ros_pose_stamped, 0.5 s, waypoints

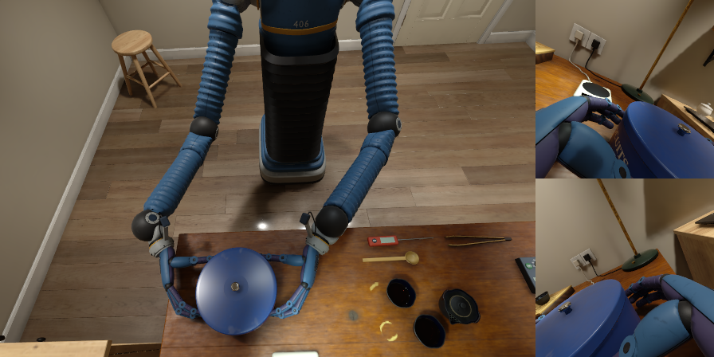R 1008 -308 47, 25 92 -30, 97 -26 3, 116, tips 16 -28 138, 23 112 142, 6 111 142, -11 112 137. L 1012 -156 48, 22 -93 -31, -97 -22 -4, 116, tips 16 29 138, 24 -112 142, 6 -111 142, -11 -112 137. Camera 1132 -131 767, -52 -2 -85, 2 100 -4
right_pose: {position: {x: 1.0076, y: -0.3083, z: 0.0467}, orientation: {x: -0.633, y: -0.497, z: -0.478, w: 0.353}}
right_gripper: {position: 0.1162}
right_thumb: {thumb_x: 0.0160, thumb_y: -0.0278, thumb_z: 0.1384}
right_index: {index_x: 0.0228, index_y: 0.1117, index_z: 0.1419}
right_middle: {middle_x: 0.0057, middle_y: 0.1105, middle_z: 0.1423}
right_ring: {ring_x: -0.0105, ring_y: 0.1115, ring_z: 0.1375}
left_pose: {position: {x: 1.0115, y: -0.1557, z: 0.0480}, orientation: {x: 0.625, y: -0.512, z: 0.470, w: 0.355}}
left_gripper: {position: 0.1162}
left_thumb: {thumb_x: 0.0161, thumb_y: 0.0292, thumb_z: 0.1378}
left_index: {index_x: 0.0239, index_y: -0.1118, index_z: 0.1420}
left_middle: {middle_x: 0.0062, middle_y: -0.1106, middle_z: 0.1421}
left_ring: {ring_x: -0.0105, ring_y: -0.1115, ring_z: 0.1375}

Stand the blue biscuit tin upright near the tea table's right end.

right_pose: {position: {x: 1.0013, y: -0.3492, z: 0.0620}, orientation: {x: -0.629, y: -0.502, z: -0.476, w: 0.354}}
right_gripper: {position: 0.1013}
right_thumb: {thumb_x: 0.0169, thumb_y: -0.0157, thumb_z: 0.1424}
right_index: {index_x: 0.0241, index_y: 0.0896, index_z: 0.1458}
right_middle: {middle_x: 0.0057, middle_y: 0.1106, middle_z: 0.1423}
left_pose: {position: {x: 1.0048, y: -0.1150, z: 0.0624}, orientation: {x: 0.624, y: -0.514, z: 0.467, w: 0.357}}
left_gripper: {position: 0.0936}
left_thumb: {thumb_x: 0.0161, thumb_y: 0.0097, thumb_z: 0.1442}
left_index: {index_x: 0.0212, index_y: -0.0873, index_z: 0.1452}
left_middle: {middle_x: 0.0062, middle_y: -0.1102, middle_z: 0.1419}
left_ring: {ring_x: -0.0106, ring_y: -0.1115, ring_z: 0.1375}
